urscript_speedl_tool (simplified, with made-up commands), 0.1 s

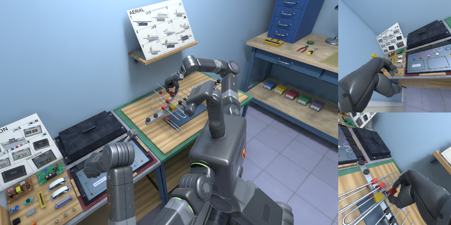R -26 681 965, -3 100 -1, -93 -3 37, 12, tips 16 28 124, 15 65 126, 7 45 65, -10 42 58, -21 41 53. L -273 615 389, -9 100 4, 92 10 -39, 35, tips 15 -22 124, 23 -72 125, 6 -72 125, -10 -40 66, -21 -39 60. Base. Camera 1739, -4 66 75, 100 6 0

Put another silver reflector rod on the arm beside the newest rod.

right: speedl(in_tool([0.001, -0.001, 0.009, 0.00, 0.00, 0.00]), a=5)
right: rq_move(255)
right: set_thumb([0.000, 0.000, 0.000])
right: set_index([0.000, 0.000, 0.000])
right: set_middle([0.000, 0.000, 0.000])
right: set_ring([0.000, 0.000, 0.000])
right: set_little([0.000, 0.000, 0.000])
left: speedl(in_tool([0.000, 0.000, 0.000, 0.00, 0.00, 0.00]), a=5)
left: rq_move(162)
left: set_thumb([0.000, 0.000, 0.000])
left: set_index([0.000, 0.000, 0.000])
left: set_middle([0.000, 0.000, 0.000])
left: set_ring([0.000, 0.000, 0.000])
left: set_little([0.000, 0.000, 0.000])
set_base([0.000, 0.000, 0.00])
